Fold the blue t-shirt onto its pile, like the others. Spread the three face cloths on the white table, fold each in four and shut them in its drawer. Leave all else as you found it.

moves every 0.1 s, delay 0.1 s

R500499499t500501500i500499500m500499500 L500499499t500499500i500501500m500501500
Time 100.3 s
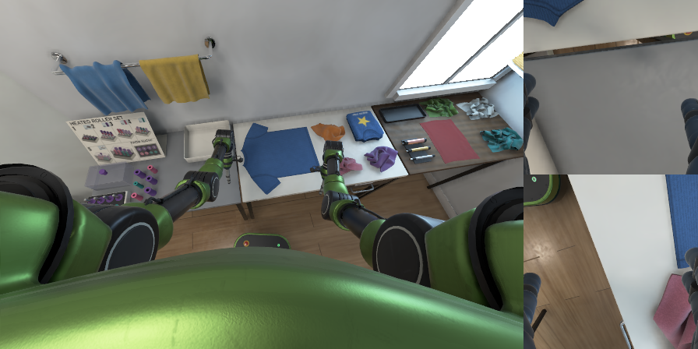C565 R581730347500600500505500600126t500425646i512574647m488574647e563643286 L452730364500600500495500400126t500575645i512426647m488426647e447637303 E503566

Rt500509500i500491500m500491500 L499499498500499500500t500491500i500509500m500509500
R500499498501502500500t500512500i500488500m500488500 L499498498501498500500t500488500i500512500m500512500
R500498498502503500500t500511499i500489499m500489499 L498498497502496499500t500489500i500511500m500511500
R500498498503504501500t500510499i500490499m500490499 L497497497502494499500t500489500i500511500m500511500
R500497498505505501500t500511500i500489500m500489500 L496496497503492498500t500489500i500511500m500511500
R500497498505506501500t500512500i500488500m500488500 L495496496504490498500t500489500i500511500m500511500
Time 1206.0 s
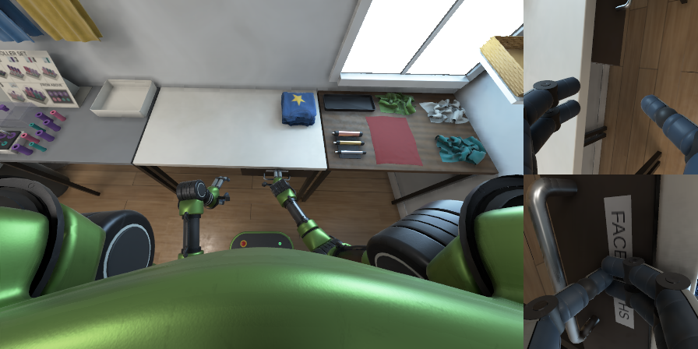C565 R520728358503551586501414550000t500493644i512501644m488501644e555652247 L456691323531571563500567425055t500537645i512465646m488465647e446645215 E500566

R499493491
R500492488499500500500
R500492485498500500500
R500490485
R500489484499500500500
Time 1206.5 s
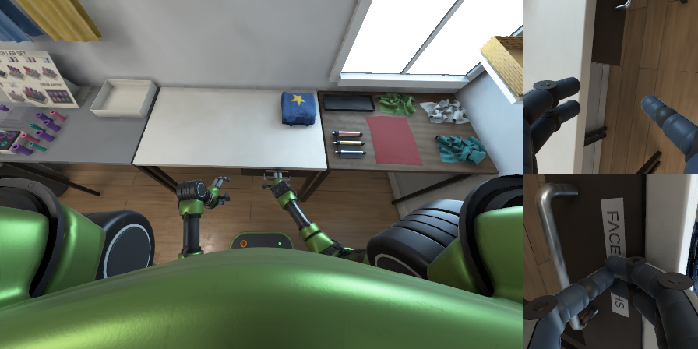C565 R520725354502552586501414552000t500494643i512504646m488504646e557652243 L456691323531571563500567425055t500537645i512465646m488465647e446645215 E500566

R501488484498500500500t500501500
R501488485497500500500i500499500
R501492490m500499500
hold
Rt500501500
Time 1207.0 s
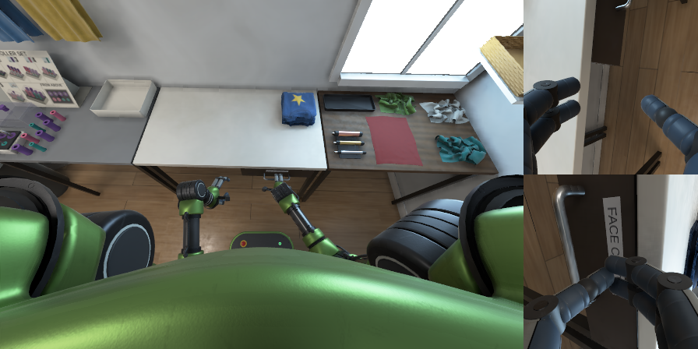C565 R520720347502555584501416555000t500494644i512503646m488504646e560651238 L456691323531571563500567425055t500537645i512465646m488465647e446645215 E500566

hold
hold
R502494494499500500500t500495502i500506502m500505502 Lt500508500i500491500m500491500
R504489489497500500500t500472508i500529507m500530507 Lt500517500i500483500m500483500
R506486486496500500500t500447507i500558504m500558504 Lt500524500i500476500m500476500
R506485486496500500500t500442500i500562498m500559499 Lt500523501i500474500m500474500
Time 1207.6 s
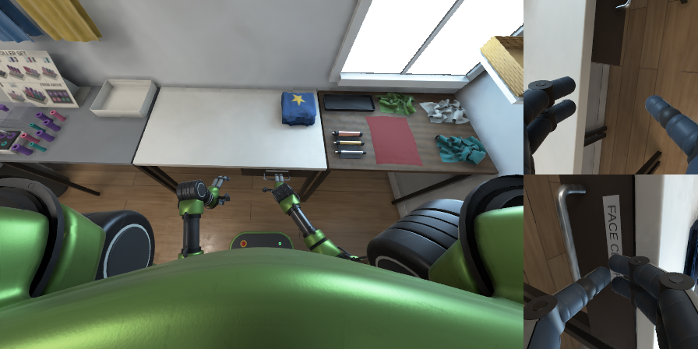C565 R521718345502556583501417556008t500486647i512512649m488512649e561651236 L456691323531571563500567425070t500544646i512457647m488457647e446645215 E500566

R507485486497500500500t500456493m500543493 Lt500522500i500481501
R508485487497500500500 Li500489500m500489500
R508485488496500500500 Lt500508499i500493499m500492499
R508485488496500500500t500497499
R508485489496500500500
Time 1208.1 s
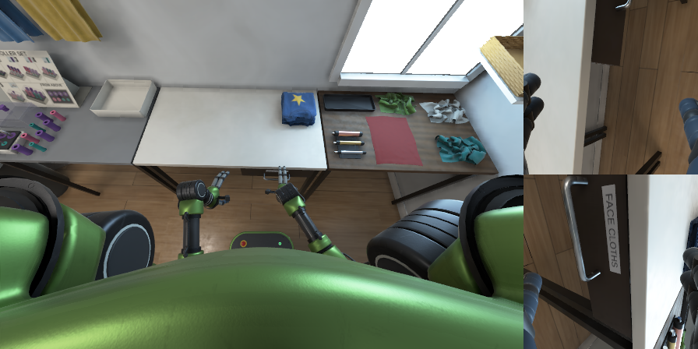C565 R524712339502561579501421561126t500425646i512573647m488573647e564649231 L456691323531571563500567425126t500574646i512429647m488429647e446645215 E500566

R508486489497500501500 Lm500499500
R508486489497498502500
R508486489497496503500t500501500
R508487490497495504500
R508487490497495505500
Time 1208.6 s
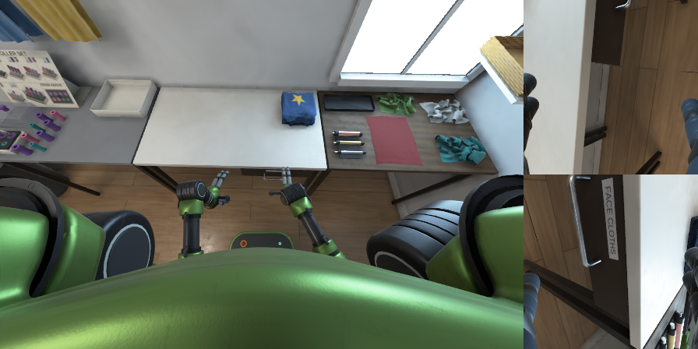C565 R528705334498565576501424565126t500424646i512573647m488574647e565648225 L456691323531571563500567425126t500575645i512427646m488426646e446645215 E500566

R508487491497495505500
R508487491497495505500
R509487492497495505500
R509488491497495504500
R509488492497495504500
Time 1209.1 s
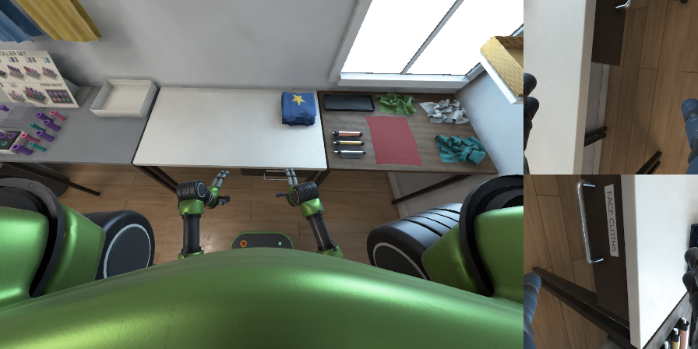C565 R531700330487568572502428569126t500425646i512573647m488574647e562646219 L456691323531571563500567425126t500575645i512426646m488426646e446645215 E500566

R508488492498495505500
R508488493498495505500
R508490493498495504500
R507491495498496503500
R506492495498496503500
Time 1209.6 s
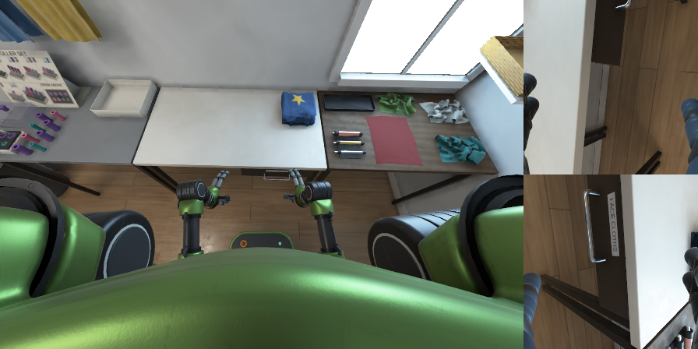C565 R535694327476570568501431572126t500425646i512573647m488574647e557645216 L456691323531571563500567425126t500575645i512426646m488426646e446645215 E500566

R505493497498497503500
R505494497
R504496498499498501500
R503497498499499501500
R501498499499499501500
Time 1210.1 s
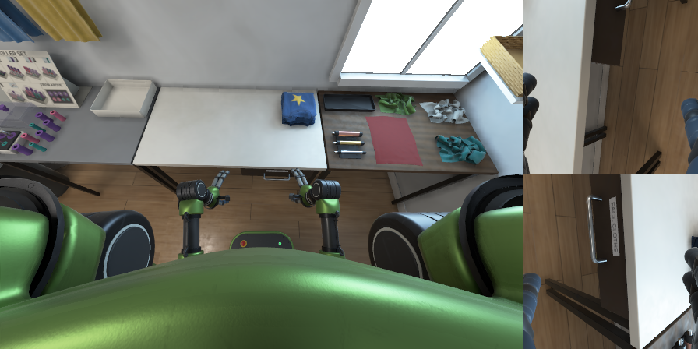C565 R537691325471570565500432574126t500425646i512573647m488574647e553645216 L456691323531571563500567425126t500575645i512426646m488426646e446645215 E500566

hold
hold
hold
hold
hold
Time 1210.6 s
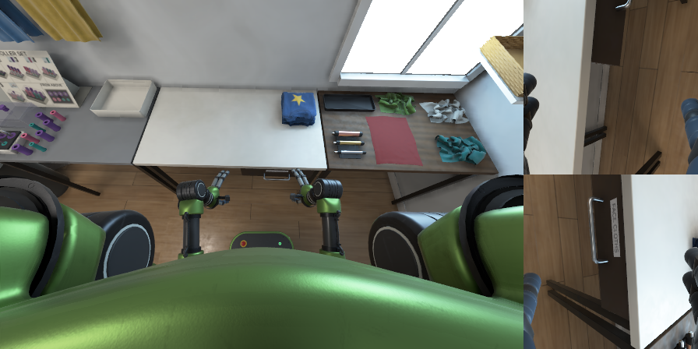C565 R537691325469571564500433574126t500425646i512573647m488574647e552646216 L456691323531571563500567425126t500575645i512426646m488426646e446645215 E500566

hold
hold
hold
hold
hold
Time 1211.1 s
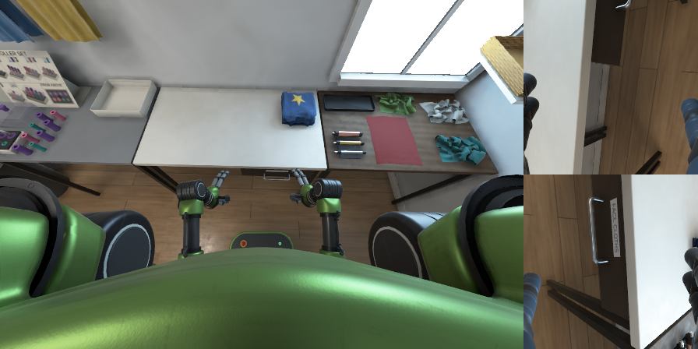C565 R537691325469571564500433574126t500425646i512573647m488574647e552646216 L456691323531571563500567425126t500575645i512426646m488426646e446645215 E500566

done
